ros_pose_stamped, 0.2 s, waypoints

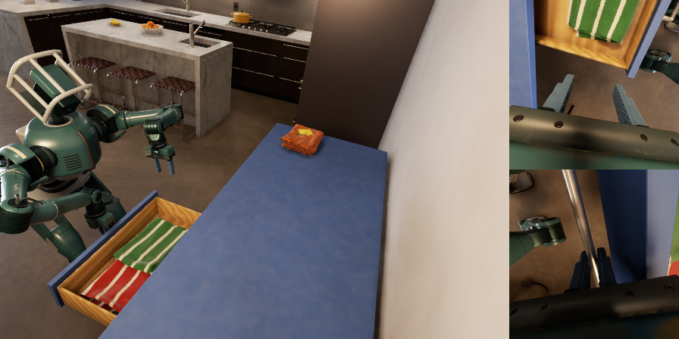R 307 -139 744, 14 0 -99, 99 -1 14, 12. L 442 110 971, 17 1 -99, -99 0 -17, 59. Base. Camera 1119 -767 1761, -25 78 -57, 93 36 10
right_pose: {position: {x: 0.3066, y: -0.1390, z: 0.7440}, orientation: {x: 0.709, y: 0.702, z: 0.050, w: 0.048}}
right_gripper: {position: 0.0118}
left_pose: {position: {x: 0.4425, y: 0.1098, z: 0.9712}, orientation: {x: -0.705, y: 0.704, z: -0.056, w: 0.063}}
left_gripper: {position: 0.0595}
base: {forward: 0.0000, left: 0.0000, turn_left: 0.000}

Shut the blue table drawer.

right_pose: {position: {x: 0.3275, y: -0.1393, z: 0.7439}, orientation: {x: 0.708, y: 0.701, z: 0.065, w: 0.064}}
right_gripper: {position: 0.0003}
left_pose: {position: {x: 0.4433, y: 0.1099, z: 0.9704}, orientation: {x: -0.705, y: 0.704, z: -0.055, w: 0.063}}
